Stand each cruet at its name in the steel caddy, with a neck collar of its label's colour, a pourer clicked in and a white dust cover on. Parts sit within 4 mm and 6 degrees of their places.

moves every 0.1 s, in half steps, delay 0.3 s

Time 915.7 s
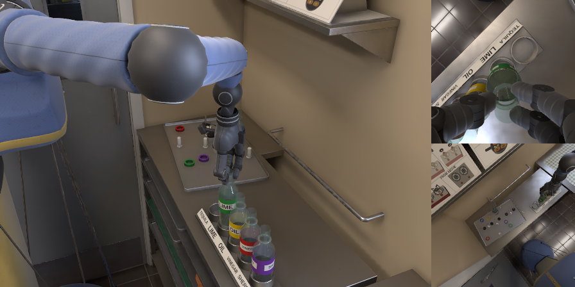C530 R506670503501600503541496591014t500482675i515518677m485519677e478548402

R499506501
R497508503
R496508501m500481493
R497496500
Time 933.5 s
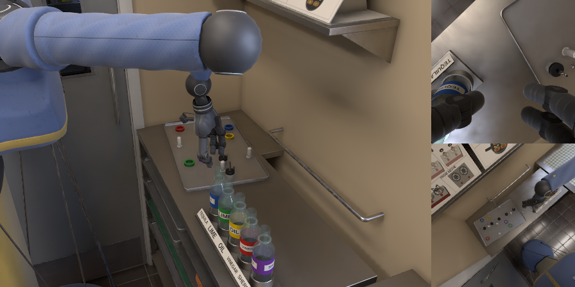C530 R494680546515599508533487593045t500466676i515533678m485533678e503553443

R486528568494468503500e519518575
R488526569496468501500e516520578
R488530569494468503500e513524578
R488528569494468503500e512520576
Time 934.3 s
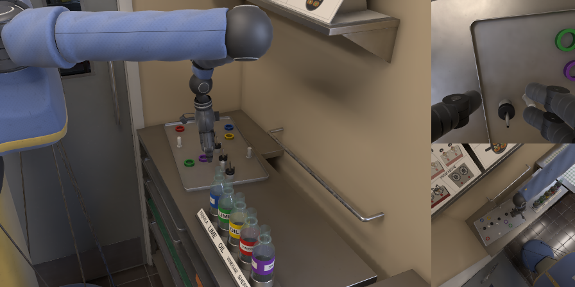C530 R490693575507600504488497599048t500464676i515534678m485535678e512559480

R485534569496470504500
R489526571497470503500
R489526568497468503500
R488528567499470504500e492518571
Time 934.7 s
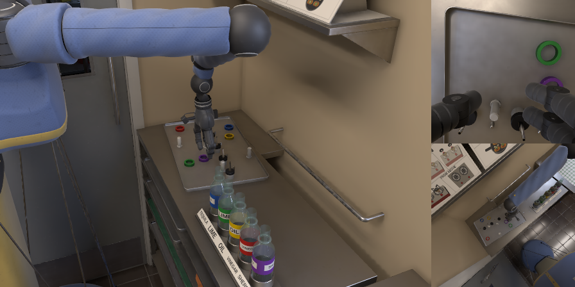C530 R487700590504600502466499594048t500464676i515534678m485535678e513563497

R488524558500480503500
R492516545500490500500
R492508525
hold
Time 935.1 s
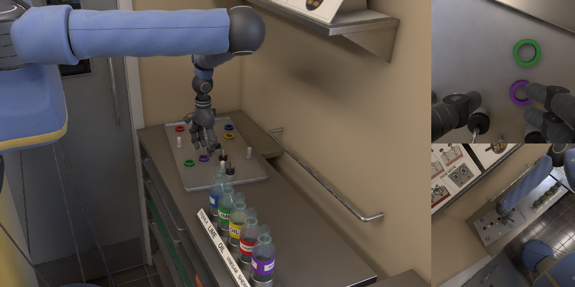C530 R485706604500600500446500584048t500464676i515534678m485535678e512567514

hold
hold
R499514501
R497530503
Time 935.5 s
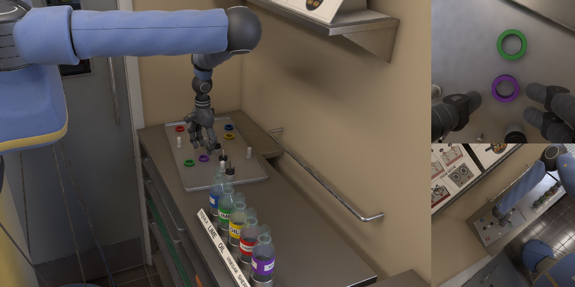C530 R484709610500600500442500581048t500464676i515534678m485535678e511569520

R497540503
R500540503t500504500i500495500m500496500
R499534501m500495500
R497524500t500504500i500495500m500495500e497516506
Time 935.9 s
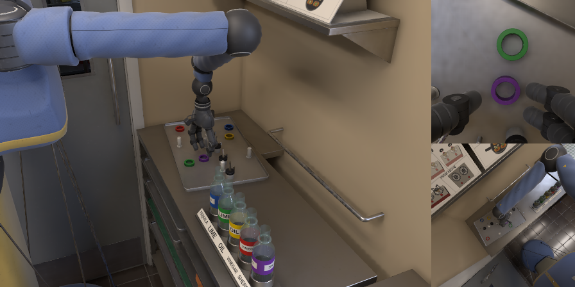C530 R484712610500600500442500581048t500464676i515534678m485535678e511571520

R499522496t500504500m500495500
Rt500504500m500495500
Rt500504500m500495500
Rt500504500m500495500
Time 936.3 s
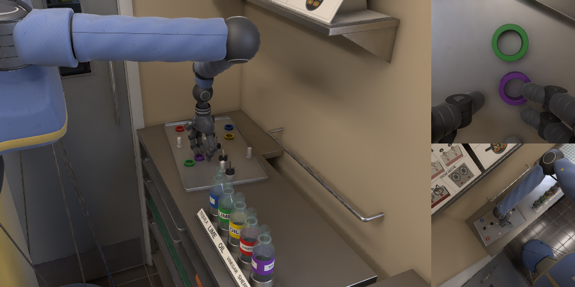C530 R484717611499600501442499581040t500468676i515530676m485530678e510575521

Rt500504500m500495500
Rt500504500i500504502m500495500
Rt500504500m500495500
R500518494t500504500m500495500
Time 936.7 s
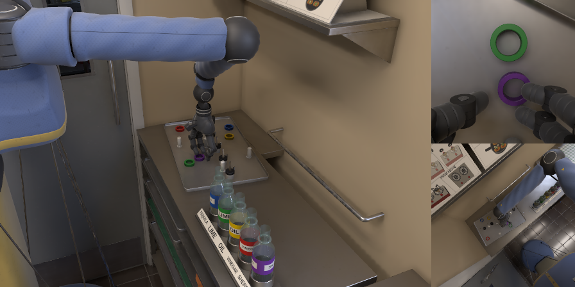C530 R484717611498600502442497582032t500472676i515530676m485525678e510576520

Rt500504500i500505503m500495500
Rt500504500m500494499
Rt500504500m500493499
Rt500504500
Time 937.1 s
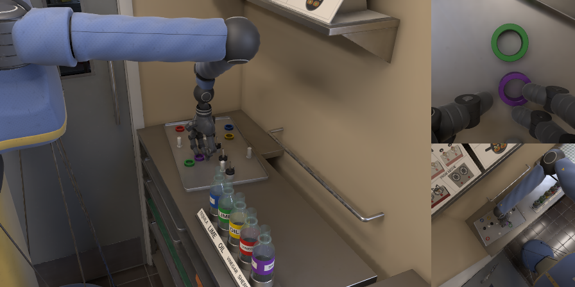C530 R484718611498600502442497582026t500478676i515531675m485521678e510576520

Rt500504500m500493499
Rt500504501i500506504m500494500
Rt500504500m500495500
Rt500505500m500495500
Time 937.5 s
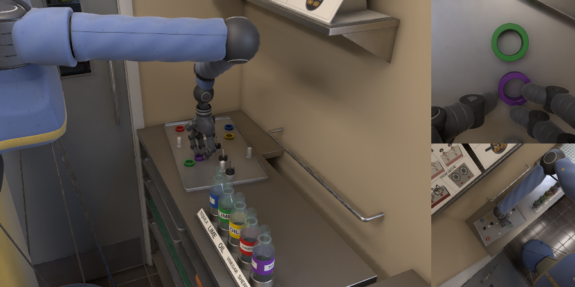C530 R484718611498600502442497581019t500482676i515530674m485517678e510576520

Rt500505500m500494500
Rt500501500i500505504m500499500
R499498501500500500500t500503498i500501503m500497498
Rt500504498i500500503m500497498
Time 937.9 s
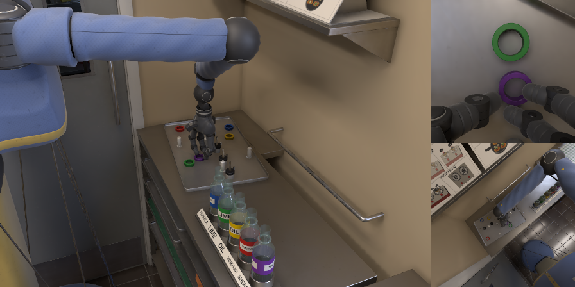C530 R484718611498600501442498581011t500488676i515531674m485511678e510576520

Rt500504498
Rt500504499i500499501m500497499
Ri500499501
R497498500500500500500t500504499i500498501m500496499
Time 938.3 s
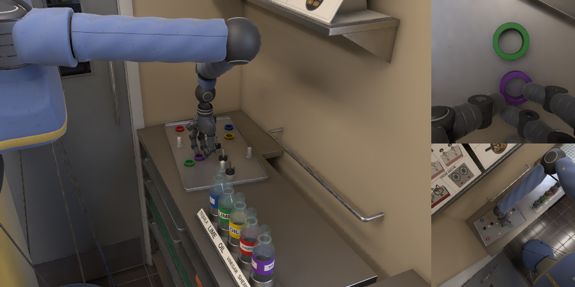C530 R485717611496600502442496581005t500491675i515531676m485507677e511576519

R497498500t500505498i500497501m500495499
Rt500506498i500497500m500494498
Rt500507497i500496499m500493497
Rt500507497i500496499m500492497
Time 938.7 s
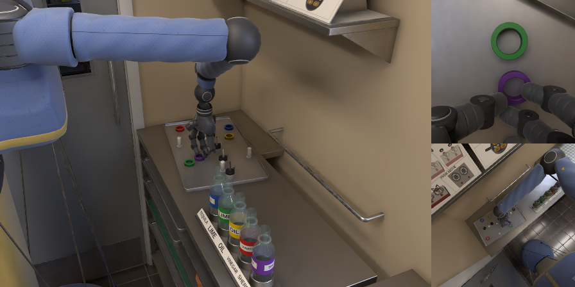C530 R484717612497600502442496582002t500494675i515529677m485506677e511576519

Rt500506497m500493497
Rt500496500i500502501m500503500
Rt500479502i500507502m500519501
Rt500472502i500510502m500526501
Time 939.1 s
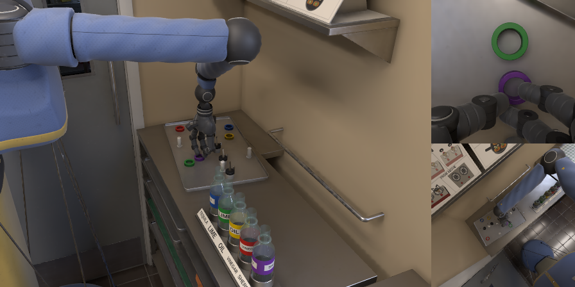C530 R484717611496600502442496582000t500495675i515525676m485506677e511576519

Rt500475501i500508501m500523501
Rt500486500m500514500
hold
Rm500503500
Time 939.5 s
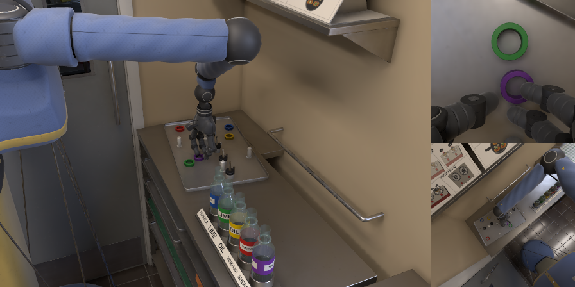C530 R484717611497600502442496581025t500478677i515530678m485521678e511576519

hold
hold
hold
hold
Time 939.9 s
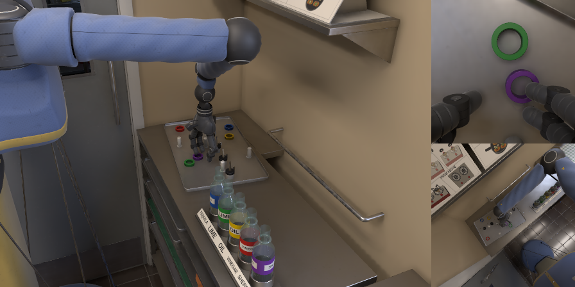C530 R484717611497600502442496581048t500464677i515535678m485535678e511576519

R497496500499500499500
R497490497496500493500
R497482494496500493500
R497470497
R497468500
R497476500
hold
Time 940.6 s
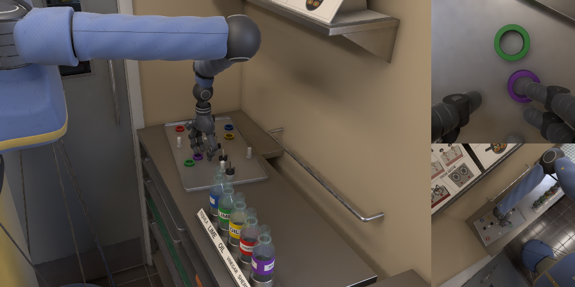C530 R484715611500600500442500582048t500464677i515535678m485535678e510574521

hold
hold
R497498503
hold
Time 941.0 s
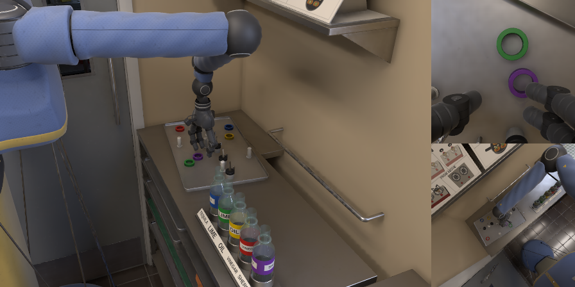C530 R484711610500600500442500582048t500464677i515535678m485535678e511571520

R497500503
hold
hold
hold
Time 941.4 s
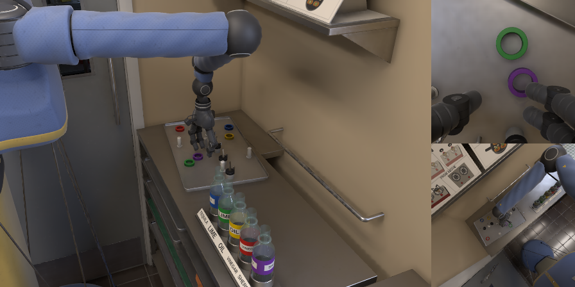C530 R484711610500600500442500582048t500464677i515535678m485535678e511571520

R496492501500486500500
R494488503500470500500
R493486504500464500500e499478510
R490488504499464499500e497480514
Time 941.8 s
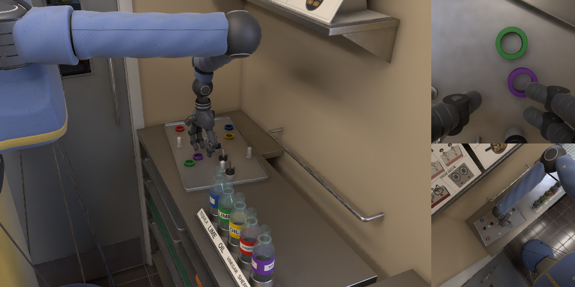C530 R484711611500600500442500582048t500464677i515535678m485535678e511571520

R489490506499464499500e497482517
R487494507500464500500e499486513
R486496509500464500500
R486498509500466500500
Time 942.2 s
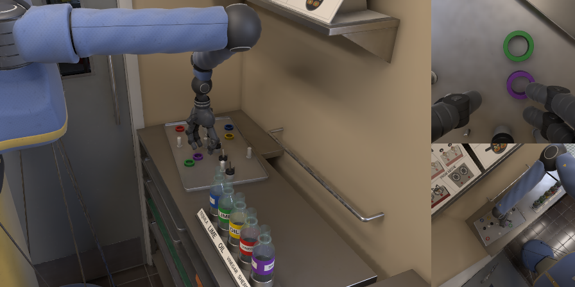C530 R484709611500600500425500566048t500464677i515535678m485535678e510567522

R482500510500474500500
R479500513500484500500
R484500510
R493498504
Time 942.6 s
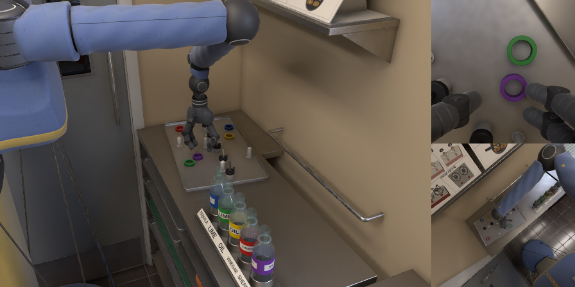C530 R481709613500600500410500544048t500464677i515535678m485535678e510564525

hold
R497498500
hold
hold
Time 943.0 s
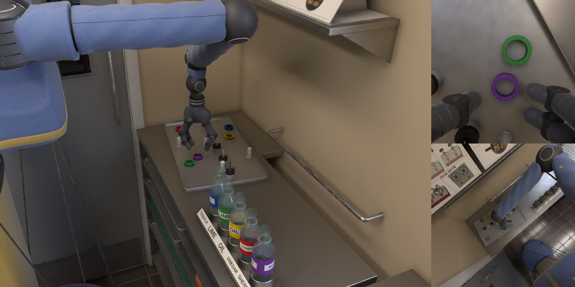C530 R479709614500600500407500538048t500464677i515535678m485535678e509564528

R496514501
R496530501
R497540500
R497538500t500504500i500496500m500495500e497526508
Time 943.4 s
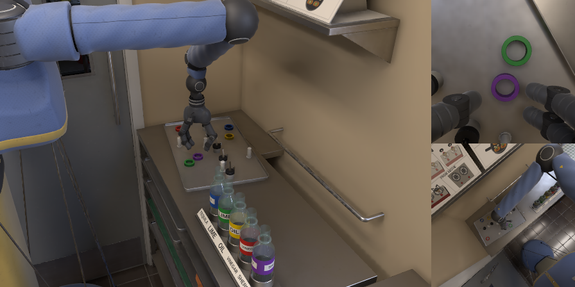C530 R479709614500600500407500538048t500464677i515535678m485535678e509564528

R497532500t500505500i500495500
R496522501t500505500i500495500m500495500
R496510501t500505500i500495500m500495500
R497504500t500505500i500496500m500496500
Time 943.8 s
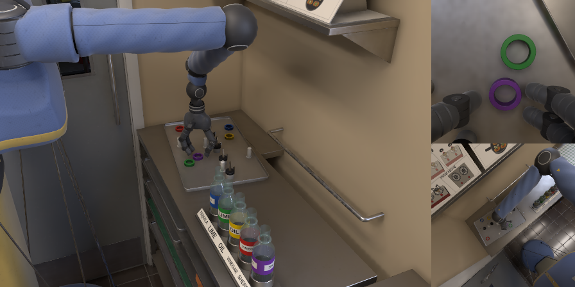C530 R479717614500600500408500538047t500465677i515534678m485534678e509570529

Rt500505500i500496500m500495500
Rt500499500i500501500m500495500
Rt500503499i500498500m500498500
Rt500508498i500495499m500495499
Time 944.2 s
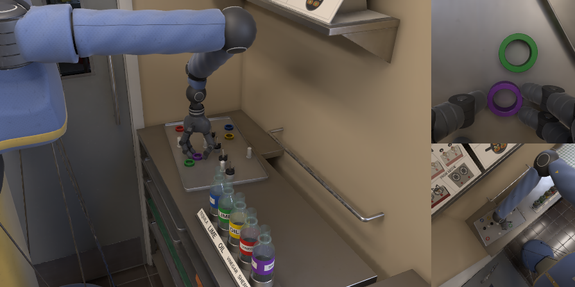C530 R478719614500600500407500538036t500470677i515529678m485528678e508571530

Rt500513496i500492498m500492498
Ri500491497
Ri500490498m500491498
hold
R499500499
R500480497
R501456490499498499500
R508438466
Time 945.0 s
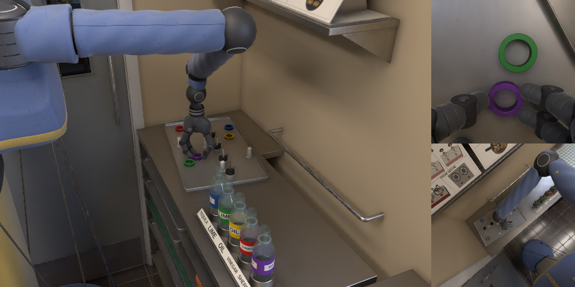C530 R478719614500600501407499538032t500473676i515528678m485527678e508572529

R515432439500496500500e514444435
R522430418500496500500e515438414
R525434409500496500500e512442402
R528438407499496501500
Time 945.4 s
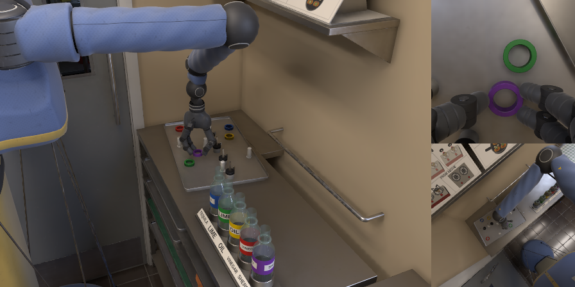C530 R479712611500600500407500537032t500473676i515528678m485527678e510566525

R528438407499494501500
R528434407497494500500e499446393
R528436407497496500500e494446393
R526436408499496501500e487448394
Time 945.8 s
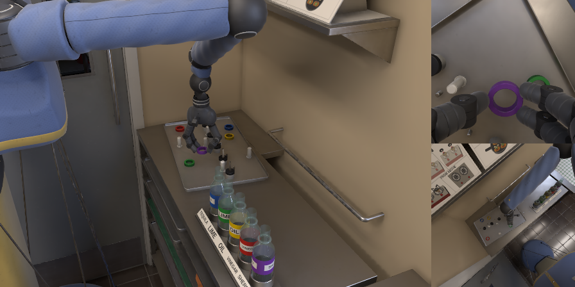C530 R485699593500600501406500534032t500473676i515528678m485527678e512554505

R526438408499496501500
R526438408497496500500
R526440405497496500500
R528442404499494501500e466462387
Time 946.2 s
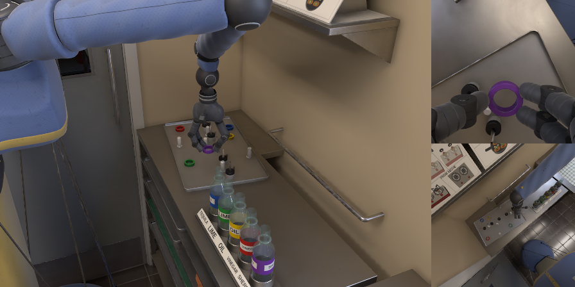C530 R491686573500600501405500530032t500473676i515528678m485527678e511542482

R529446402499494501500e461468388
R528450401e457472387
R529456397497496500500e454484387
R529464397499494499500e450492391
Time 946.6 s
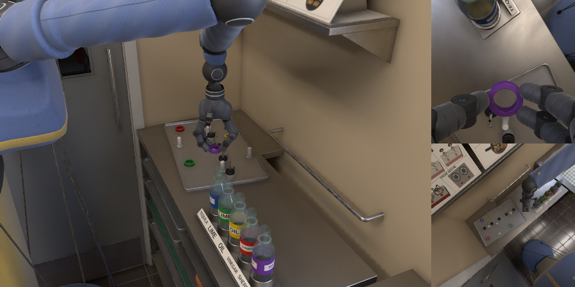C530 R497674552500600501404500527032t500473676i515528678m485527678e505533458

R531470395e446500393
R532476394497496500500e444506394
R532480391497496500500e443512401
R532486391497494500500e442522403
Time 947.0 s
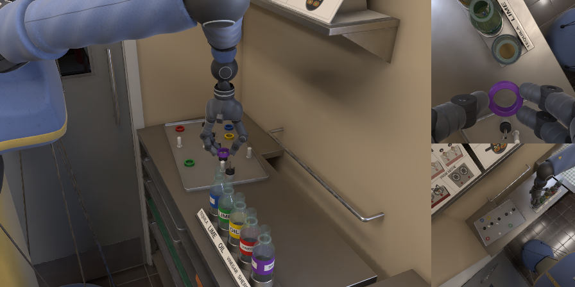C530 R504665531500600501403500523032t500473676i515528678m485527678e495529434

R532490391e439548397
R532494391497496500500
R532498388497496500500
R532498391499496499500
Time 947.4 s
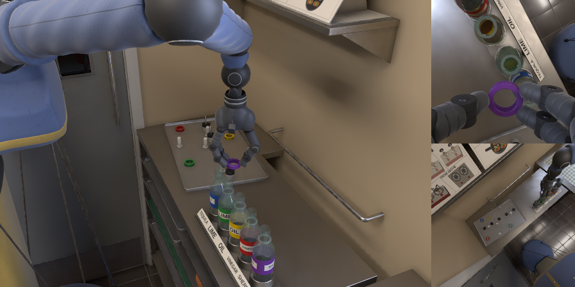C530 R511661508500600501402500520032t500473676i515528678m485527678e482531412

R532498391499496499500e440532435
R532500391499494499500e445528445
R532504394
R531512401497496500500
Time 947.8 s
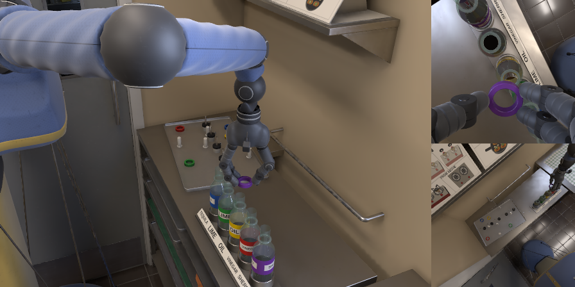C530 R519661484500600501401499517032t500473676i515528678m485527678e469541394

R525520415496496499500
R517528441
R508530466e489530486
R503518486499500499500
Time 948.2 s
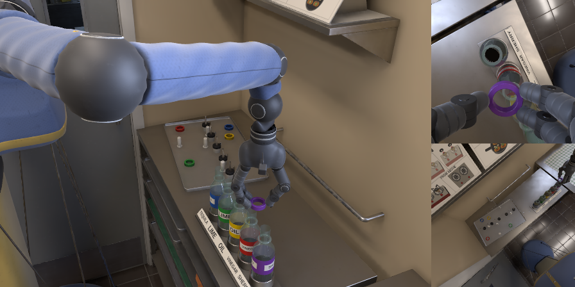C530 R526662462499600501401499514032t500473676i515528678m485527678e457547383

R499506496
hold
R497496503
hold
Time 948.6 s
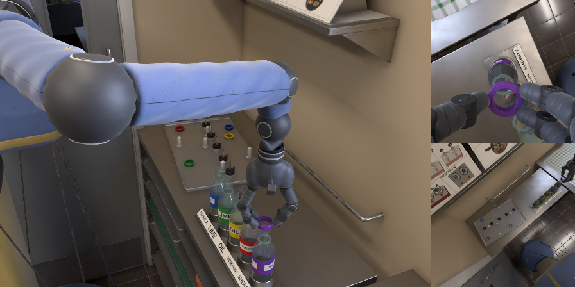C530 R529668453500600500401500512032t500473676i515528678m485527678e454552380

hold
R499496501
hold
hold
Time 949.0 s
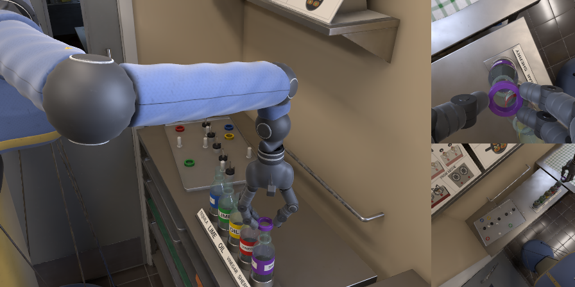C530 R529668453500600500401500512032t500473676i515528678m485527678e454553380

hold
R497498503497500500500
R499500504496500501500
R500504506496500501500
R500508503
R497508500t500510498i500490497m500491497
R496508499
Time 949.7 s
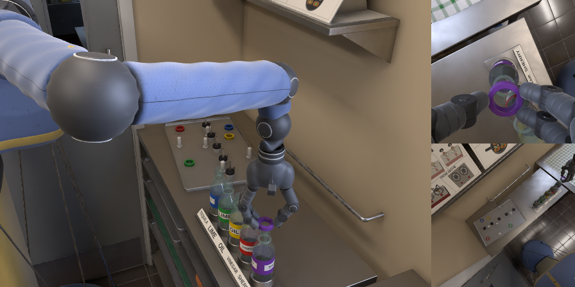C530 R529668453500600499401500512032t500473676i515528678m485527678e456552381

R496508501
R497508503
R497508503
R497508503
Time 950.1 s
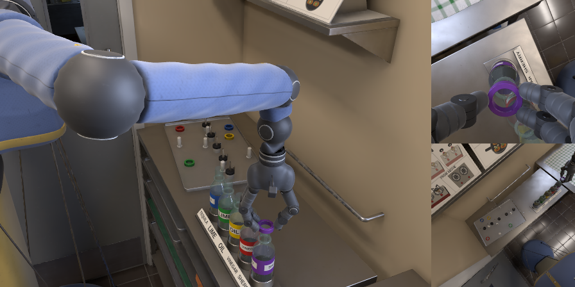C530 R529671453499600498401499512032t500472677i515527678m485526678e457552382

R496508501
R497508500
R497508500
R497508503
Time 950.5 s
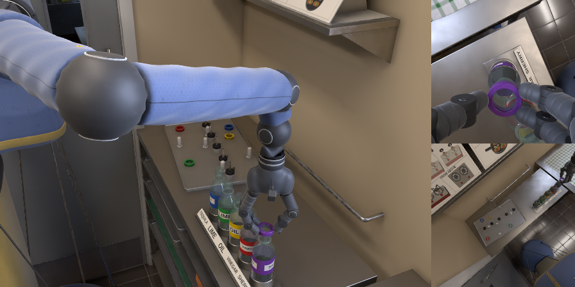C530 R529673453499600498401499512032t500472677i515527678m485526677e458553382

R497508503
R497508503
R496506501
R496504501e501516501
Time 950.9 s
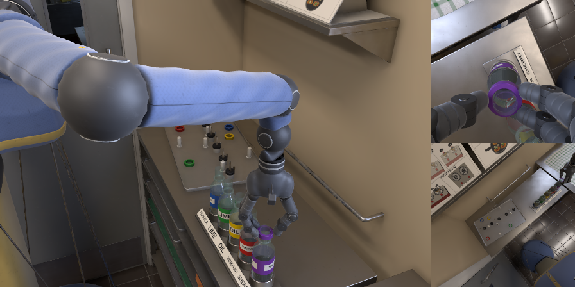C530 R529676453499600498401499512032t500472677i515527678m485526677e458553382

R497504500e501518501
R497504500
hold
hold
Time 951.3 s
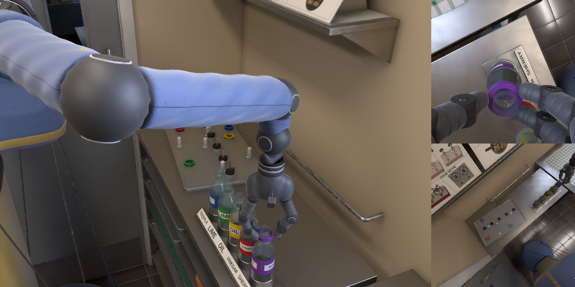C530 R529678453499600498401499512032t500472677i515527678m485526677e458554383

hold
Rt500506498i500496499m500496499
R497496503t500501500i500499500m500499500
Rt500498500i500502500m500502500
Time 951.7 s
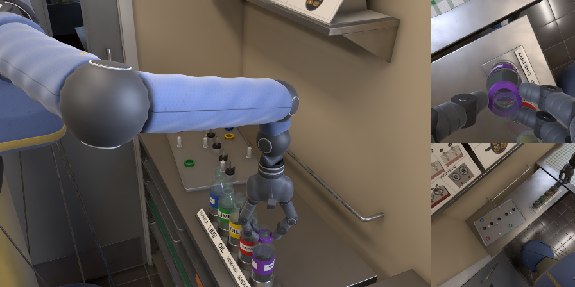C530 R529679453499600498401500512032t500472677i515527678m485526677e458556382

Rt500497500i500503500m500503500
Rt500496500i500504500m500504500
Rt500493500i500507500m500507500
R497496500i500505500
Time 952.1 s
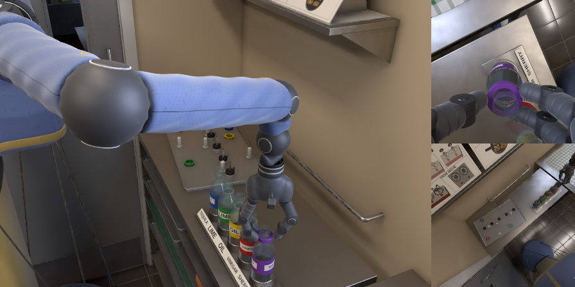C530 R529678453499600498401500512035t500470677i515528678m485527678e458556382

Rt500497499
hold
hold
R497472503
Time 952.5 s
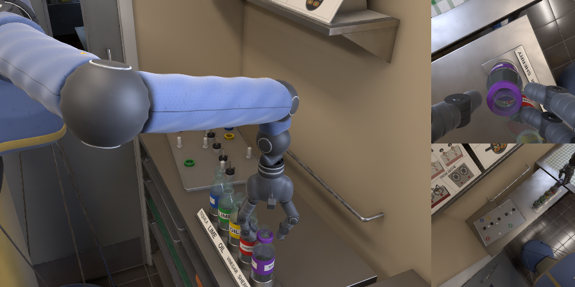C530 R529678453499600498401499512048t500464677i515534678m485533678e458556382

R496448507
R487440530
R478448560500498500500
R469462588499496501500e537476531
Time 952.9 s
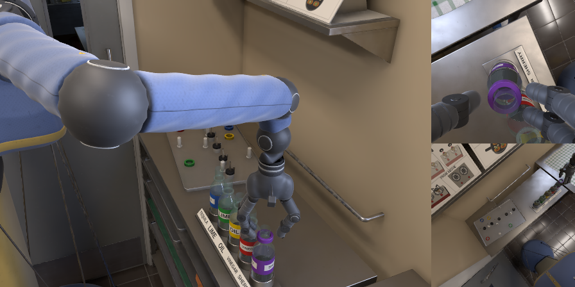C530 R529675453499600498401500512049t500463676i515535678m485535678e458555382

R465476606499496501500e551472545
R462488612500496500500e553474549
R462490612501496501500e553480552
R461490610501496501500e555482558
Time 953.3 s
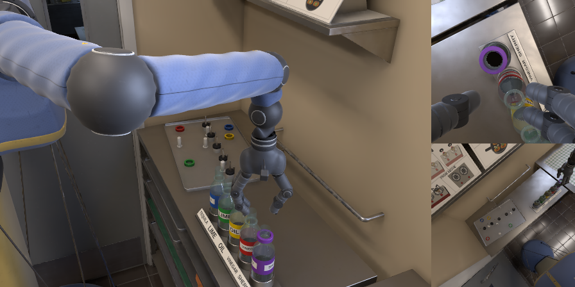C530 R525666466500600498401500511049t500463676i515535678m485535678e461552385

R461488610501496501500e558482566
R461490610e555478566
R461490613503496500500
R458490613
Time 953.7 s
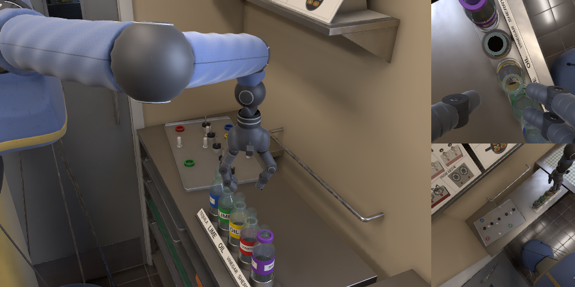C530 R517665490500600497400500508049t500463676i515535678m485535678e473546397

R460490612501496501500e554486582
R462488612501496501500e553484589
R462490612501496501500e550486592
R460492612503496500500e546490593
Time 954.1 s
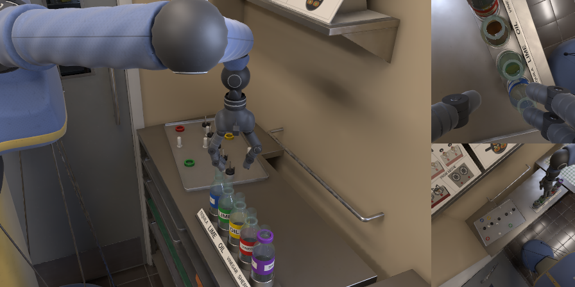C530 R509663513500600498400500506049t500463676i515535678m485535678e486542414

R461492610503496500500e541492595
R461496610e540498602
R462502612500496500500e539500606
R461508610500496500500e534504607
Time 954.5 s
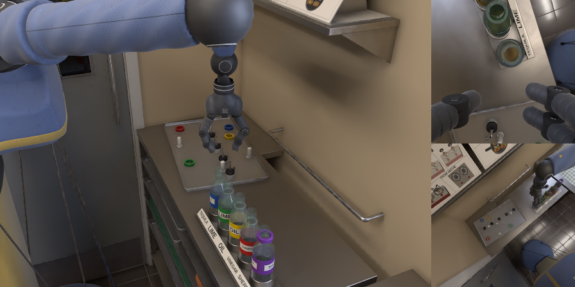C530 R502662536500600498400500503049t500463676i515535678m485535678e497537435

R461512610503496500500e529512605
R461516610503496500500e526516605
R462520609e522518609
R462526609501496499500
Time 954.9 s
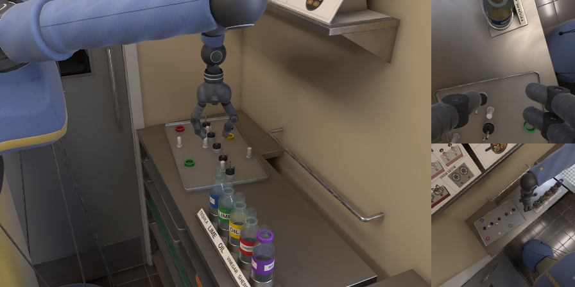C530 R494663559500600498400500500049t500463676i515535678m485535678e506536459

R462530606501496499500
R462536606501496499500
R462540603503496500500e503536605
R462542603503496500500e498532605
